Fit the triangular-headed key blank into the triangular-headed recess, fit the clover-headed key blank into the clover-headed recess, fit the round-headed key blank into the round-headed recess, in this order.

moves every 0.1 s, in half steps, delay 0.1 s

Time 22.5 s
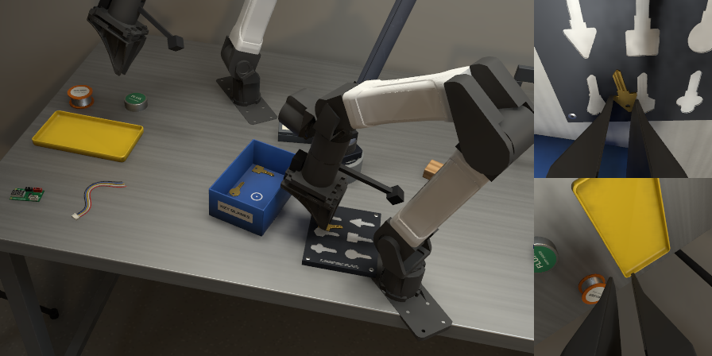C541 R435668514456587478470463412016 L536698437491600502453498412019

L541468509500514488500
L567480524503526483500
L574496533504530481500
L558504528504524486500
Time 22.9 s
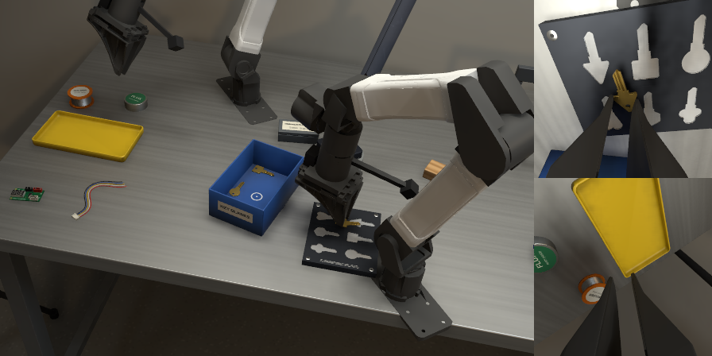C541 R435668514456587478470463412016 L545695438500600501443500418019

L537506516
hold
hold
hold
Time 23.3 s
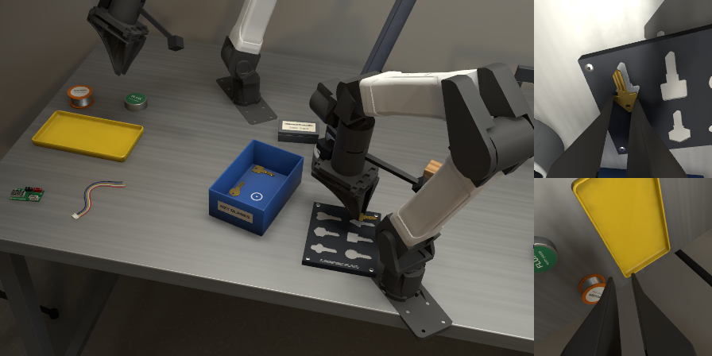C541 R435668514456587478470463412016 L550695441503600502437504422019

L505514499500500496495
L507520497
L507520497
L503516499
L502512501
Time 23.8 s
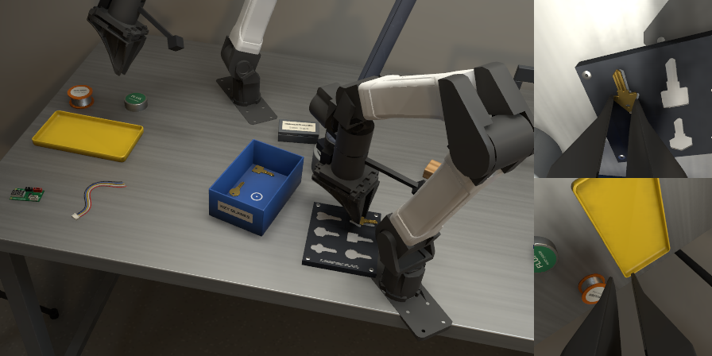C541 R435668514456587478470463412016 L551697441505600502437504422018

L502512501
hold
hold
L487510499498500503500
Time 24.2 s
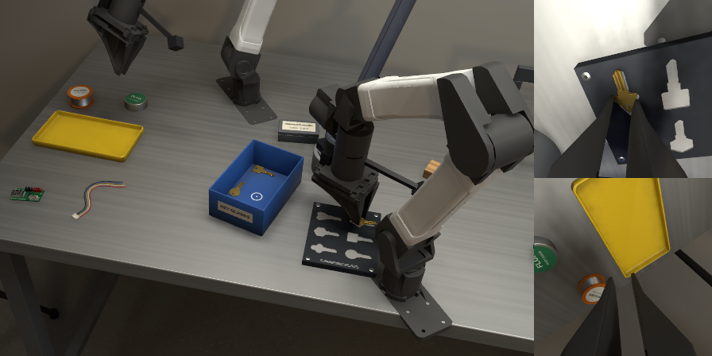C541 R435668514456587478470463412016 L551698441505600502437504422018

L472510497496498507500
L461510495496498511500
L456508492495500516500
L466510491
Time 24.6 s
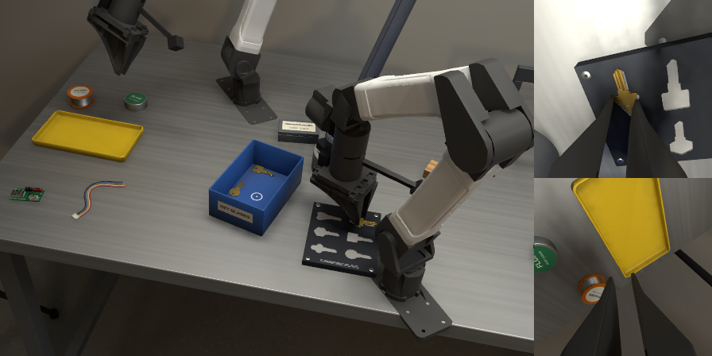C541 R435668514456587478470463412016 L550698441506600502439505421018

L479510492495502516500
L488510493496502519500
L491510495
L491510495498502515500
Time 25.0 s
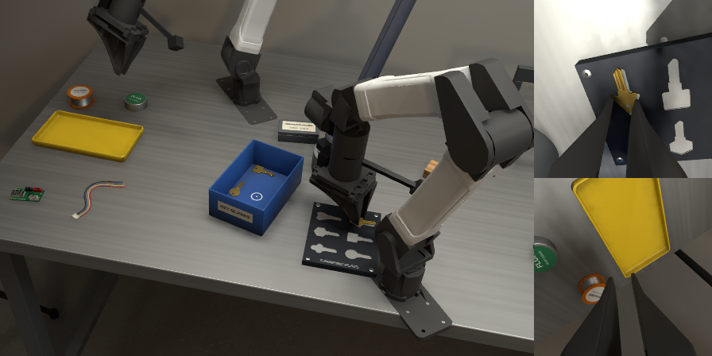C541 R435668514456587478470463412016 L550698441505600502439505421018

hold
hold
L484510492492500502500
L473510486487500499500
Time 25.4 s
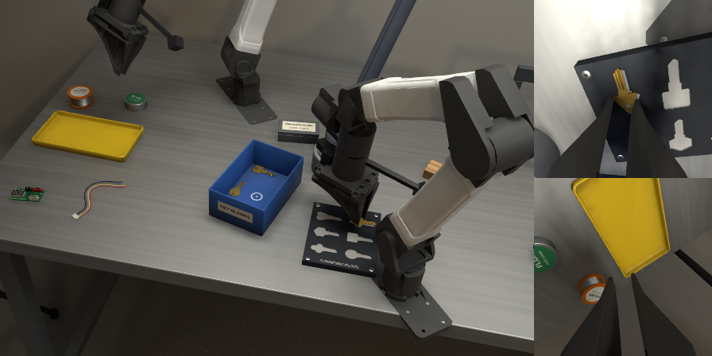C541 R435668514456587478470463412016 L550698441501600503438503421018

L465510484486502501500
L461510479488502509500
L471512482490502513500
L485512486491502511500
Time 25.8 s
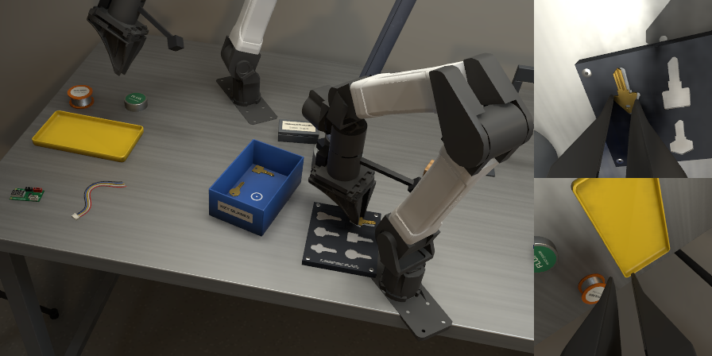C541 R435668514456587478470463412016 L550698441508600501439505421018

L492512490
L495512492494502510500
L494512494
hold
